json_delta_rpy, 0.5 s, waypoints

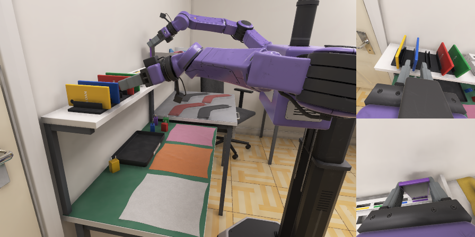R 701 -363 1210, 82 -1 -57, -2 -100 0, 64. L 577 282 1122, 94 -1 -35, -2 -100 0, 29. Base. Camera 310 873 1254, 18 -92 -35, -98 -19 2

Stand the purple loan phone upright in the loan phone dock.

{"right": {"position": {"x": -0.5, "y": 1.6, "z": -5.7}, "grip": 0.57}, "left": {"position": {"x": -0.2, "y": 0.2, "z": 0.1}, "rotation": {"roll": -0.1, "pitch": -0.1, "yaw": -0.3}}}
